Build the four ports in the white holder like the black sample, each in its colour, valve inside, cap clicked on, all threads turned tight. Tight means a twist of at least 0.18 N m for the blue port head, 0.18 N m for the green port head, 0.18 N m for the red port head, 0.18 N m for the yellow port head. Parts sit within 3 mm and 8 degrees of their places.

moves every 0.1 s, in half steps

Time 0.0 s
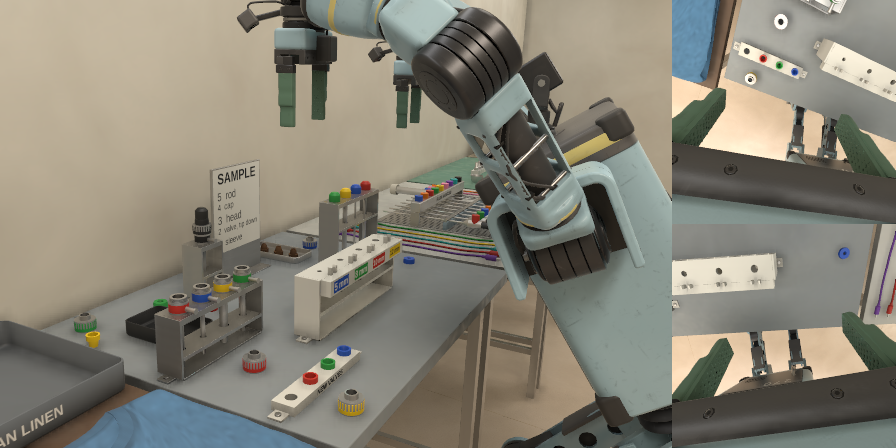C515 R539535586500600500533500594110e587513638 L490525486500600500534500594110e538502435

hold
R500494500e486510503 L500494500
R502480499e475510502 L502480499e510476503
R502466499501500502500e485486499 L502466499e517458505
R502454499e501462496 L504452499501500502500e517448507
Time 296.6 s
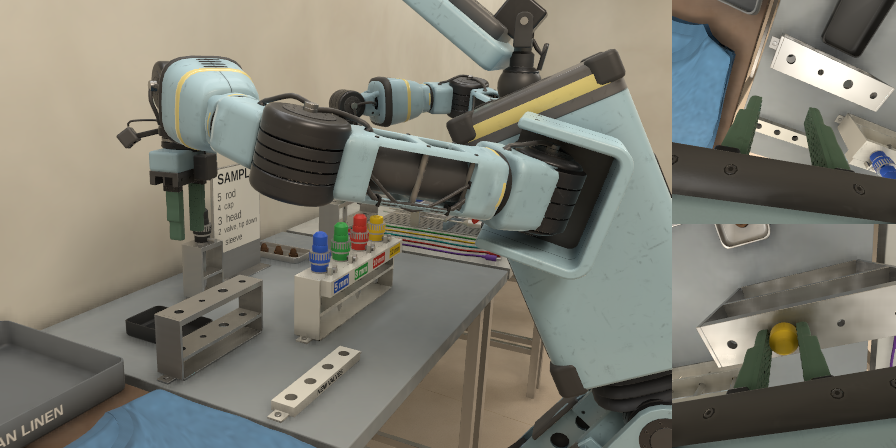C515 R507582626500600500547500588026e582524647 L447567478500600500533500595044e492526418

R500466500
R500438500
R500414500
R498398501e500458487
R499394498e497454484
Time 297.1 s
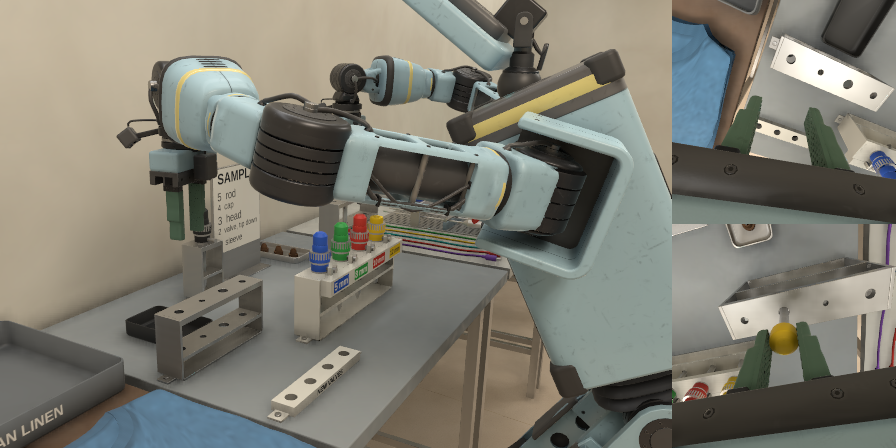C515 R507564626500600500547500588026e582518645 L447567478500600500533500595044e492526418

R500392500e496456482
R498390501e491458480
R499394498e488458477
R502398489e489456474
R513418464e495462479
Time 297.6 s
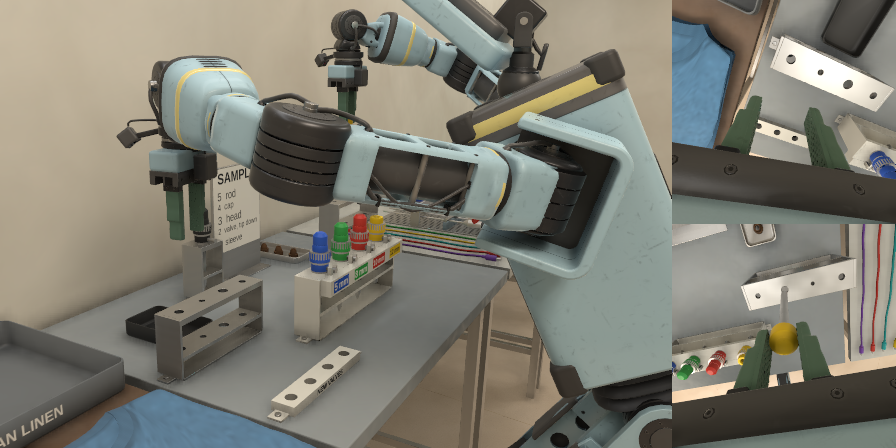C515 R507536625500600500547500588026e580506639 L447567478500600500533500595044e492526418

R520438436e502468482
R527462414e504474486
R531484402e504478488
R534496397
R534504397
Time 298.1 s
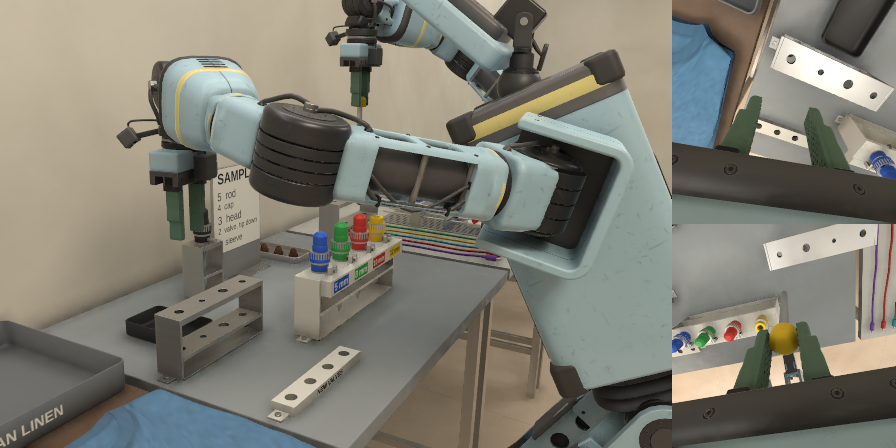C515 R515526602500600501547499588026e580499635 L447567478500600500533500595044e492526418

R534512397
R532518399e490482482
R527528414e486490486
R521538433e477510495
R513540464e480520505
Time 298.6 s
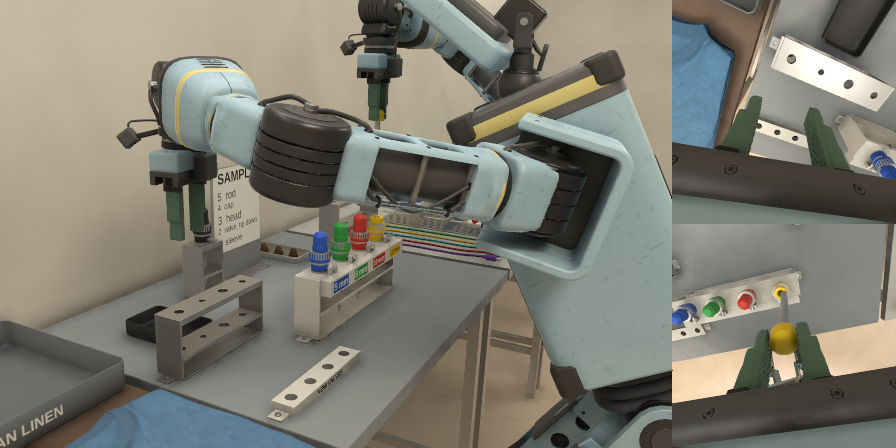C515 R523533578500600501547499588026e576497632 L447567478500600500533500595044e492526418

R504534488
R499520498
hold
hold
hold
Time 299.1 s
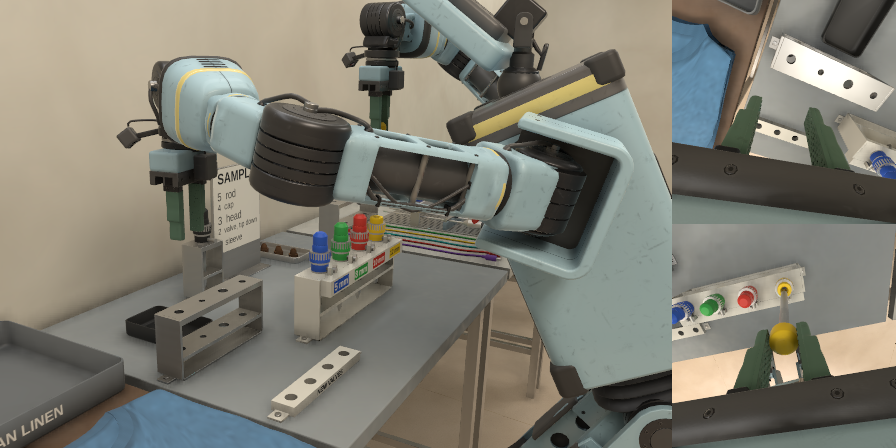C515 R523537576500600500547500588026e575499633 L447567478500600500533500595044e492526418

R501510502
R502522499
R502528499
R500530500
R500540500
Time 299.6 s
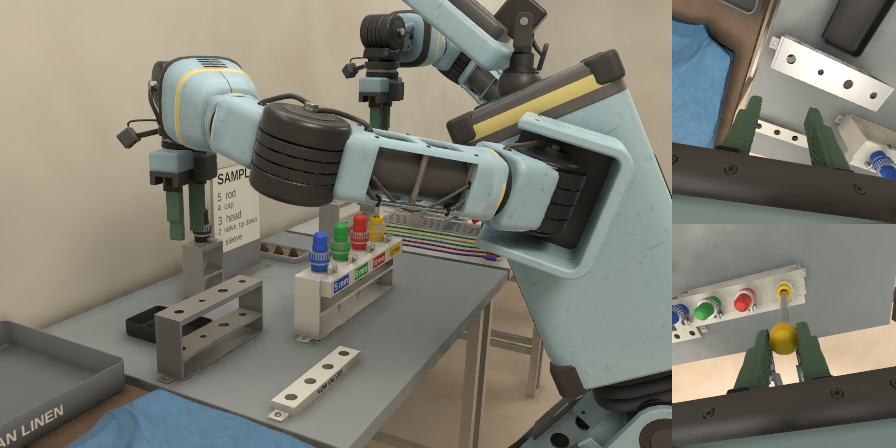C515 R523544577500600500547500588026e575501634 L447567478500600500533500595044e492526418

R500554500e497518510
R500574500e496524512
R500590500e492532513
R502600499e488540513
R502596499e487540511
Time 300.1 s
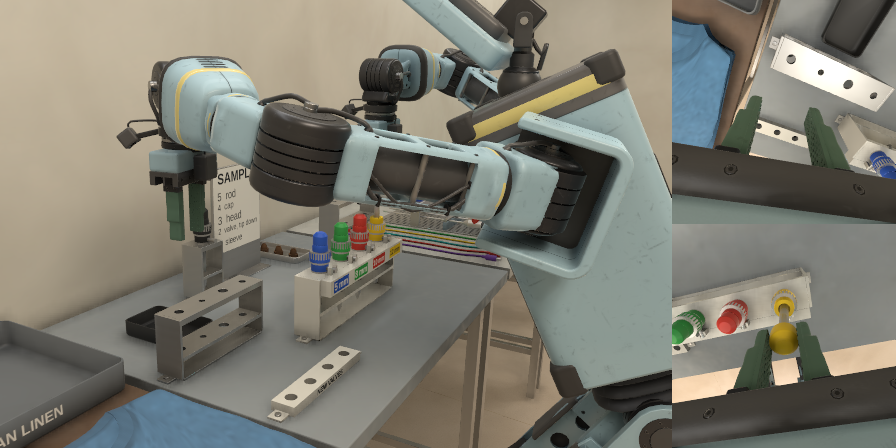C515 R523567577500600500547500588026e572509637 L447567478500600500533500595044e492526418

R500586500e486536507
R500570500e487530505
R500548500e490520501
R502532499
hold
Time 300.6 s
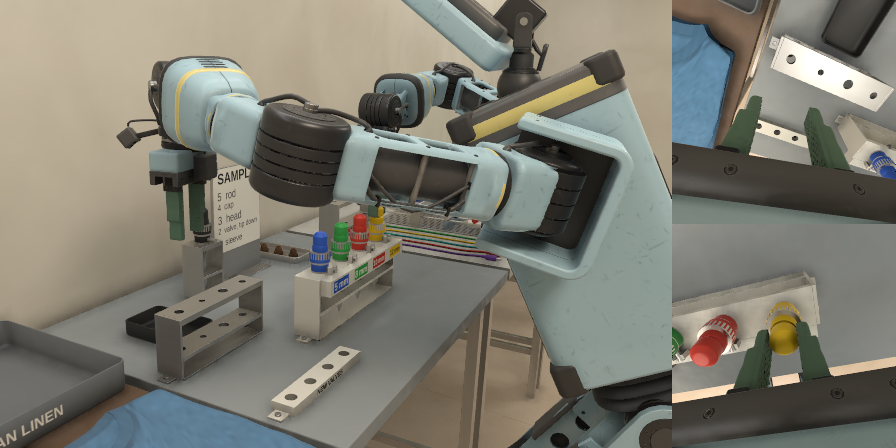C515 R523582576500600500547500588026e569516639 L447567478500600500533500595044e492526418

R500504500
hold
hold
R500498500500500500511
hold
hold
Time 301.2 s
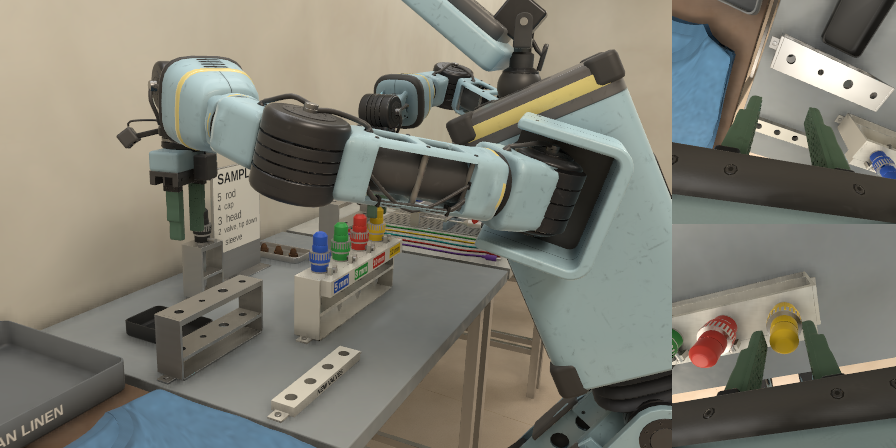C515 R523582576500600500547500588037e569517639 L447567478500600500533500595044e492526418

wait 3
R500490500
R501476502
R500456506
R502442516
R507444544
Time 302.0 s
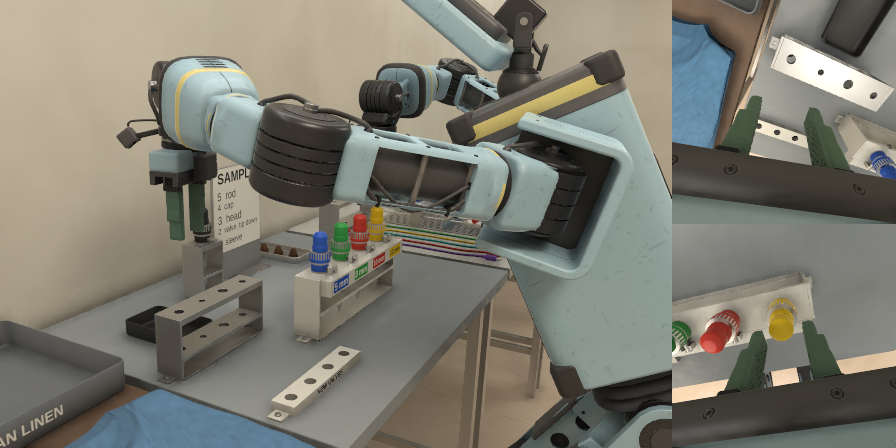C515 R523573578500600500547500588037e572514639 L447567478500600500533500595044e492526418

R509454569e561496527
R511466579e563504529
R511476574e555510523
R509486556
R506492534
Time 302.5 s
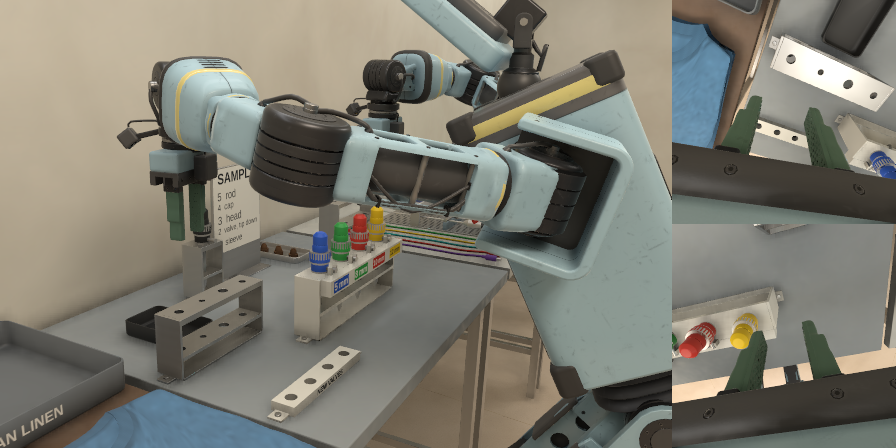C515 R526565596500600500547500588037e587515646 L447567478500600500533500595044e492526418

R501494515
R499498504
R500500500
hold
hold
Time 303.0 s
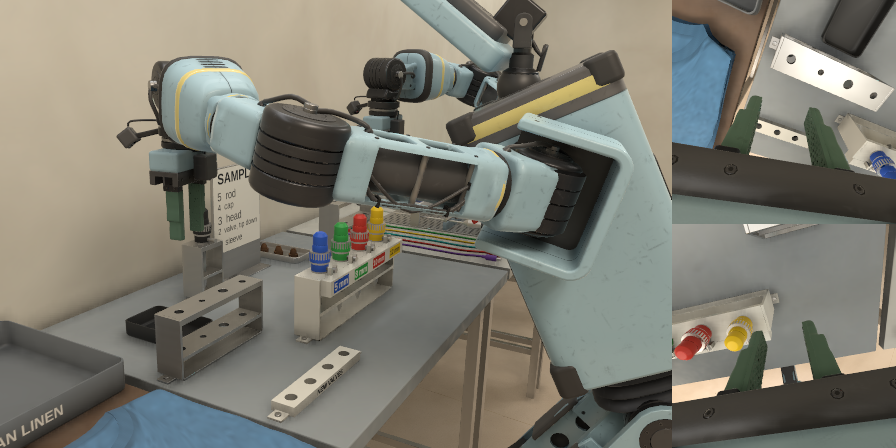C515 R527564598500600500547500588037e588516646 L447567478500600500533500595044e492526418

hold
hold
hold
hold
hold
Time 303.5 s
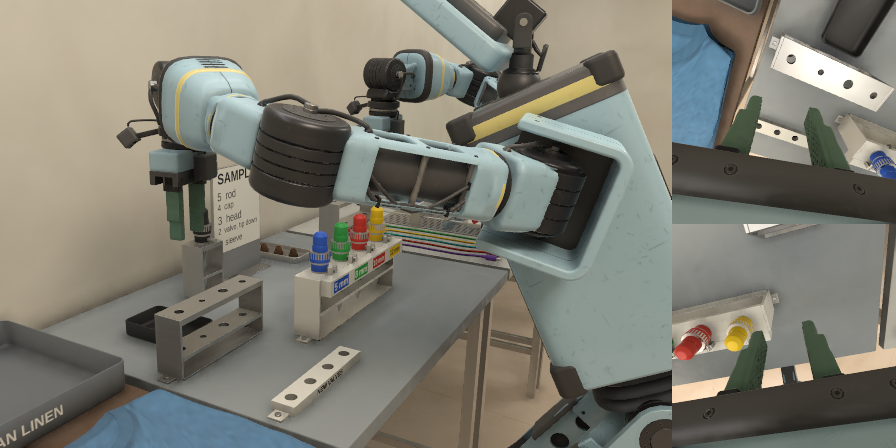C515 R527564598500600500547500588037e588516646 L447567478500600500533500595044e492526418

done
